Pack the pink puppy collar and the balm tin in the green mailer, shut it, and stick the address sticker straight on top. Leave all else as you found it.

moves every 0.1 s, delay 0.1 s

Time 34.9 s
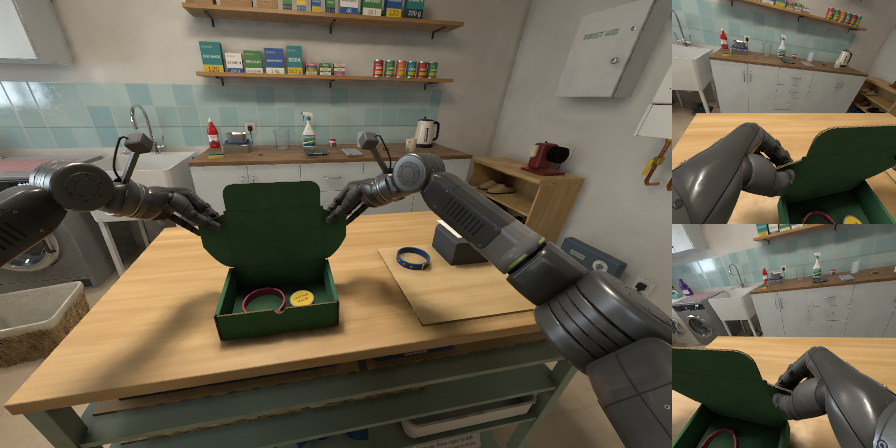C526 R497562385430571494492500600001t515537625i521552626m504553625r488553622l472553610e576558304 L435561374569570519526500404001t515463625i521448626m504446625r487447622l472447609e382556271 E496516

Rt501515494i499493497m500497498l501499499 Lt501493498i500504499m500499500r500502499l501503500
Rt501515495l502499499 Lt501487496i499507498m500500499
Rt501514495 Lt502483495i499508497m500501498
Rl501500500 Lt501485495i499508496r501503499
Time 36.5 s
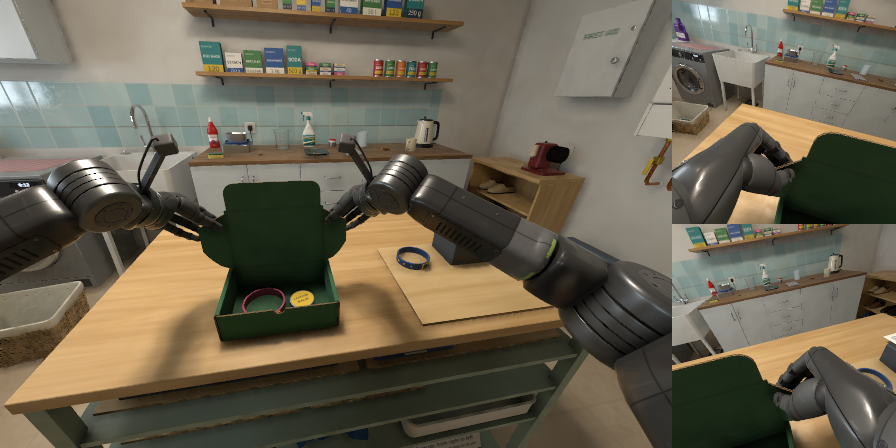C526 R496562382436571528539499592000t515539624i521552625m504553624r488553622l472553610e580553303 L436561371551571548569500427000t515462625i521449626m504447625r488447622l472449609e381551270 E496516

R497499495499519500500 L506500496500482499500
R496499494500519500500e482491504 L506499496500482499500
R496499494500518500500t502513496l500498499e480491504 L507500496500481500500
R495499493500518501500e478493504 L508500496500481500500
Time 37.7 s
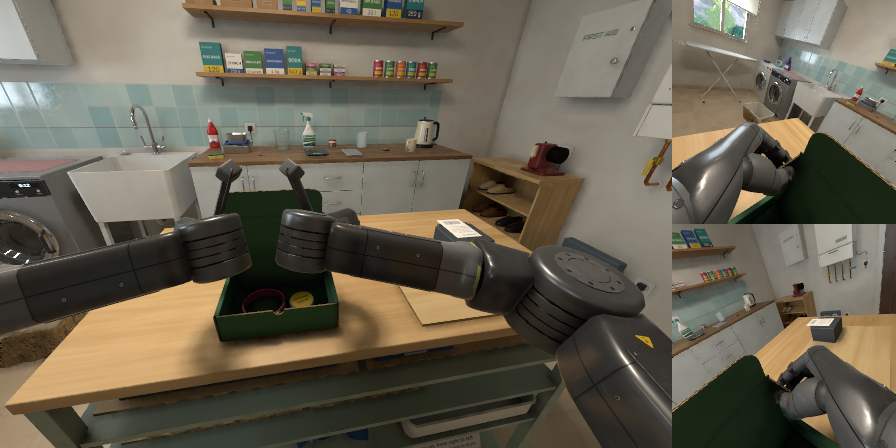C526 R494565369464548580588490546000t517542623i521557627m504555625r487552622l472551609e564552306 L443565360506547588599510487000t516459624i520444627m504446625r488449622l473450609e395550284 E496516

R498517479517498503500e506523501 L509517481517502503500
R499519481517498503500e506531501 L507519483517503504500t499490496i500514495m501504498r499500500
R501521483517497502500e507535500 L505521484516503505500e496527499
R502524485516496500500e509536497 L504523485515504505500e495534497
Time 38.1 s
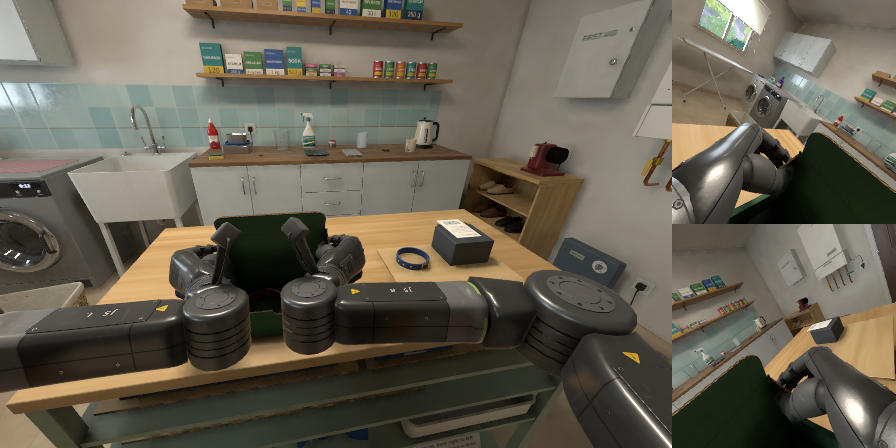C526 R495570363461526588588482544000t517542623i521557627m505554625r488552621l472551609e568563307 L443570353506526596598518489000t516459624i522444627m504446625r487449622l473450609e392558283 E496516

R502526485516495500500t499507498i499487496e509536495 L504525486515505505500r501502499e495536494
R503527487514495500500e509535494 L503526487513504505500e495535493
R502527489510496499500e507532493 L502525489510504505500e496533492
R501518494505498498500t498509497i499487495e503520495 L502516494t498488496m500501500e497520494
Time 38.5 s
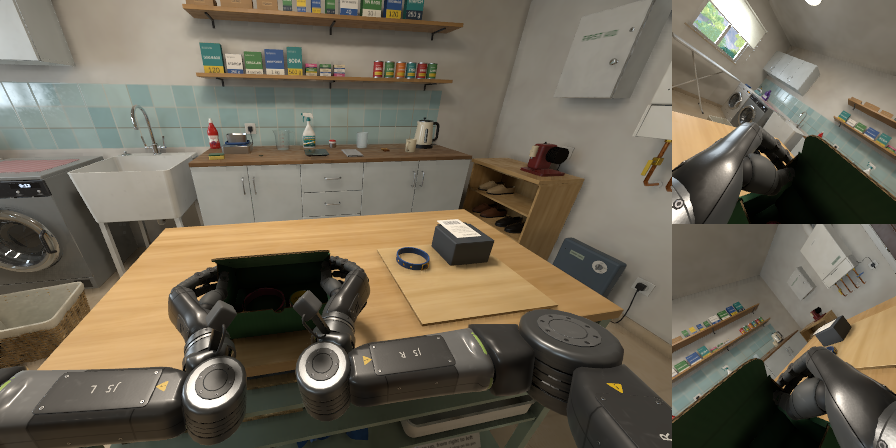C526 R497579357456507590586473544000t517540624i521555627m505552624r488552621l472551609e572577304 L444579348511506599596527488000t516461624i522445627m505448624r488451621l473450609e390573280 E496516

L502506498501501502500
Rt498510496m500499499
hold
Rt498508498i500491497m500499500 Lt499490497i499510497
Rt499503499i500497499m500499500 Lt499497499i500503499
Rt500499500i500501500m500501500r500501500l500501500 Lt500501500i500499500m500499500r500499500l500499500
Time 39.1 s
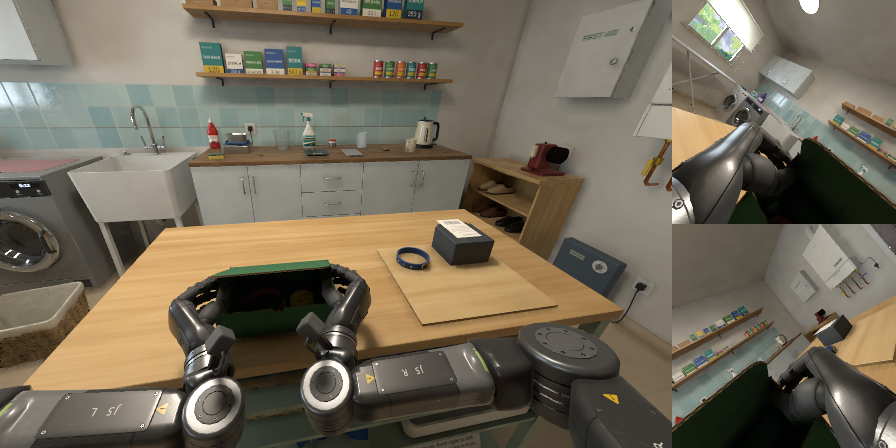C526 R497580357456506589585472544000t517539624i521556627m505552624r488552621l472551609e573579304 L444580347511504599595528488000t516461625i522445627m505448625r488451621l473450609e390575279 E496516

Rt500498500r500502500l500502500 Lt500501500m500498500r500498500l500498500
Rt500498500i499501500m500502500r500503500l500503500 Lt500502500i500499500m500498500r500497500l500497500
R500500499500500500500t500497500i499501499m500502500r500503500l500503500 Lt500503500i500499499m500497500r500497500l500497500
R500499499t499495500i500508500m500506500r500507500l500506500 Lt500506500i499494499m500494500r500493500l500494500
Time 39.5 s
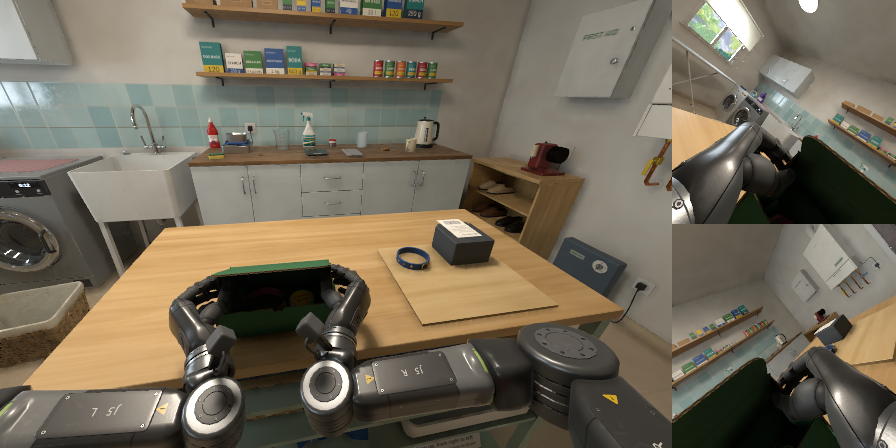C526 R497581356455506589585472544004t518537624i520559627m505554624r488555621l473554609e572579303 L445581347511505599595528488005t516464625i522442627m505445625r488448621l473447609e390574279 E496516

Ri501507499r500506501l500507500 Li499493498m500494500r500491501l500490500
Rt498497500i501503499m500505501r500505501l500508500 Lt499502500i499496499
Ri501498499 Li500500499l500494500
R502499497 L500499497499500500500i500503500m499499500
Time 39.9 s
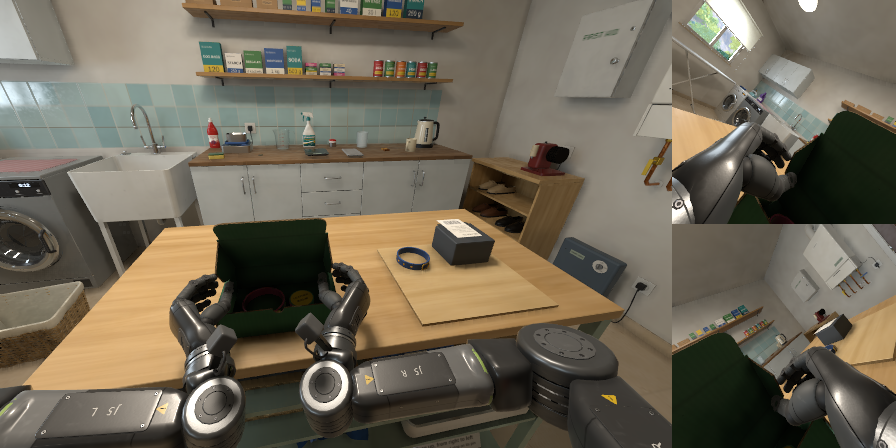C526 R497581356455506589585472544014t516533624i521564626m505560625r488561621l473563609e572579303 L445581347511506599595528487015t515468625i521436625m505439625r488439622l473437609e390574279 E496516

R507498487500500498500i500497499e509509496 L499498487494502501500r499499500e491505491
R512497476499499495500i500497499e515517492 L497496477489503502500e484509483
R511494471499498491500i500498500e516517491 L494494473486504503500e481506479
R507491472499498488500i500500501e512514492 L492494476484506502500e479501477
